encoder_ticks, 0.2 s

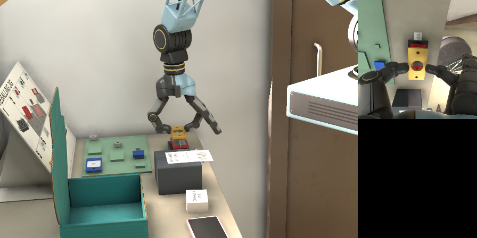R joints -59 41 -35 120 42 33 119, 531 275 68, -1 -3 -100, -57 -82 3, 36, tips 0 -31 158, 30 111 168, 0 28 160, -30 111 168. Torso joints 586. Camera -704 1350 642, 72 -62 -31, -66 -75 -3
1372,2516,1650,3419,2526,2418,3401,36,0,-31,158,30,111,168,0,28,160,-30,111,168,586

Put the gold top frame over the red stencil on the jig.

1372,2519,1651,3420,2526,2416,3401,21,0,-30,157,30,111,168,0,25,158,-30,111,167,586
